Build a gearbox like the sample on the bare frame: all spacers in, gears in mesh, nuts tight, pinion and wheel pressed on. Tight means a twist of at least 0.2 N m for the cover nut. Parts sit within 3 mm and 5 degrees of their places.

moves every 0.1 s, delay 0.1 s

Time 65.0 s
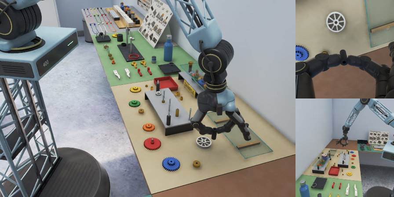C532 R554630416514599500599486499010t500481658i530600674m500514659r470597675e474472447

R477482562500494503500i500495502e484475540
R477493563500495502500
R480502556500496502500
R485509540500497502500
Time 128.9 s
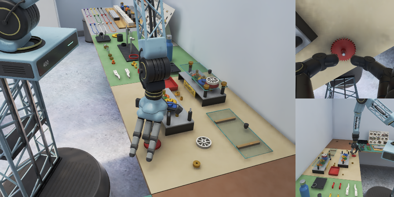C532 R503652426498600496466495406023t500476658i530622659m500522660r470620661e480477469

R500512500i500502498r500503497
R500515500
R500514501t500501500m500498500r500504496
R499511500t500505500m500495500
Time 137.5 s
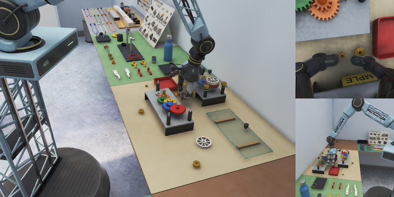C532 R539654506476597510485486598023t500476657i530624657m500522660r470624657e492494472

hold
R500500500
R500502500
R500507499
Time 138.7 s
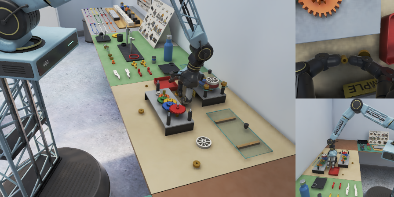C532 R539660505478597511485486598012t500481658i530624657m500516660r470624657e494499471

Rt500499500m500499500
Rt500500498i500498502m500497498r500498502
Rt500502498i500494505m500495497r500495505
Rt500504497i500493506m500493496r500493506
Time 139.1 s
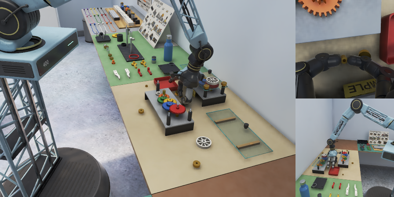C532 R539661505478597511485486598010t500481657i530623659m500514659r470623658e494499471

Rt500504498i500492506m500494497r500492506
Rt500505499i500492506m500494498r500492506
Ri500492506r500492506
Ri500492505r500492505
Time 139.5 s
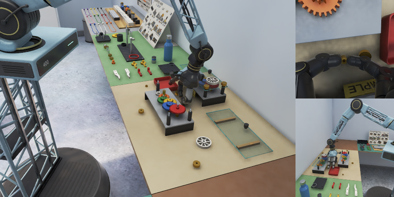C532 R539661505478597511485486598008t500482657i530613666m500514659r470613666e494499471

Rt500504498i500492505m500493497r500492505
R500497500i500492505r500492505
R500491500499501500500i500492505r500492505
R499482499499504500500i500492504r500492504
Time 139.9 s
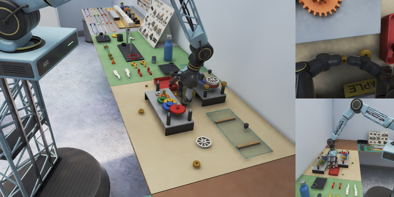C532 R539659505478597510486486598008t500482658i530603672m500514659r470603672e493498471

R497474498500508500500i500493504
R492467493500515500500
R487460487499522500500i500496502r500496502
R479458479499532501500
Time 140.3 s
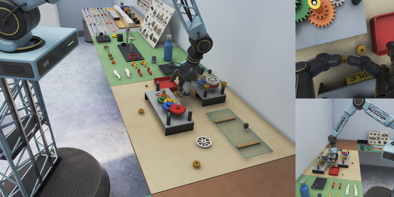C532 R537647503481597514505487599008t500482658i530596676m500514659r470597675e487486469

R470460472499542501500
R463471464499546501500e463455486
R458484460499544501500
R463498465499534502500
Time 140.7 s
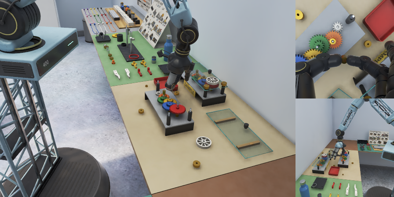C532 R523634490491597521561489579008t500482658i530594677m500514659r470594677e472467463

R475508475499521502500
R488510488499510502500
R495506496
R498501499500500500500
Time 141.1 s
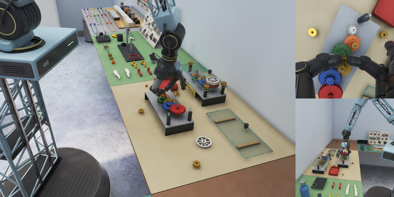C532 R516637483493597522576491565008t500482658i530594677m500514659r470594677e470466460

hold
R500500501500500500500
hold
hold
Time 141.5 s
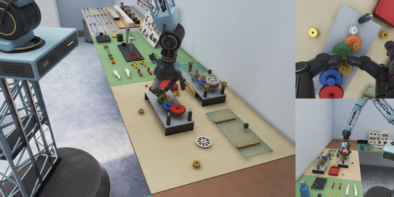C532 R516637483494597522576490565008t500482658i530594677m500514659r470594677e470466459

R500503500
R500506500
R500508500
R500507500
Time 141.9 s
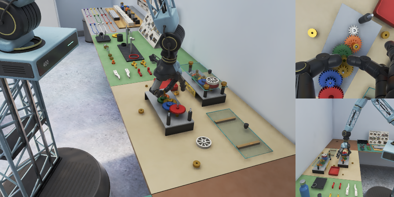C532 R516639483494597522576491565008t500482658i530594677m500514659r470594677e472467459

R499508500
R499509500
R500508500
R500505500
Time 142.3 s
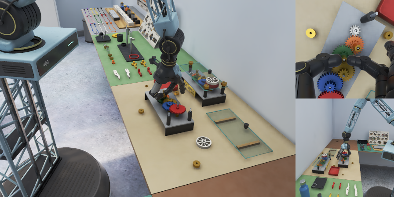C532 R516643483494597522576491565008t500482658i530594677m500514659r470594677e474470459

hold
hold
hold
R500499500t500502499m500496498
Rt500500499m500499500
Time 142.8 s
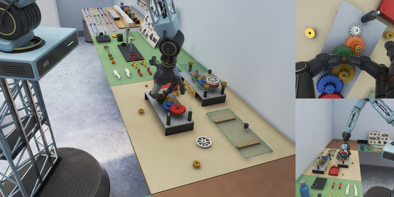C532 R516643483494597522576490565008t500482658i530594677m500514659r470594677e474470458

Rt500499500m500501500
hold
Rt500499500m500501500
Rt500499500m500501500
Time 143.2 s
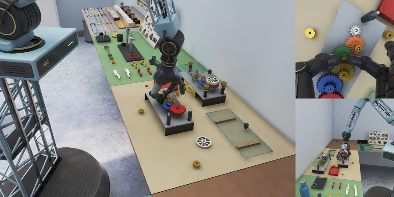C532 R516643483494597522576490565011t500481658i530594677m500515660r470594677e474470458

Rt500495500i500502499m500505500r500502499
Rt500494500i500516491m500506500r500516491
Rt500496500i500520488r500517491
Rt500499500i500519488m500502500r500516490
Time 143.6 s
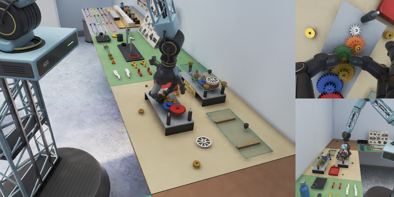C532 R516643483494597522576490565020t500476658i530603672m500520660r470603672e474470459

Rt500501500i500514490r500516489
R500494500i500510492r500513490
R500485500500501500500i500508494r500509492
R496476510501506500500t500499500m500501500
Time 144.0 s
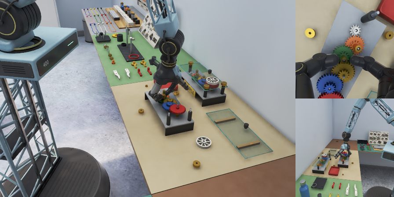C532 R516642483494597522576490565021t500477658i530621660m500521660r470622660e472468459

R489471528502514501500r500505496
R484475545504522501500r500505496
R480483556505527502500
R478495560506531501500
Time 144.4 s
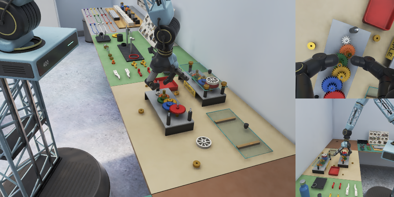C532 R511631496498597526588489545023t500476658i530625657m500522660r470623658e464459465

R478504562506533500500
R478512557506532500500
R481517548506529500500
R484520540505526499500e533537461
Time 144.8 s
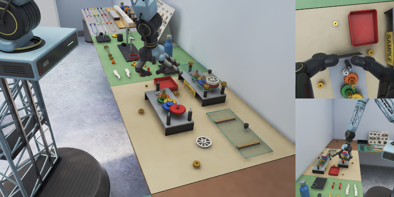C532 R503634520510594531599488502023t500475658i530624657m500522660r470625657e468463464

R487525534505522498500e539546466
R489530531504519498500e541552479
R492534527504517498500e539553493
R495532517503512498500e531545501
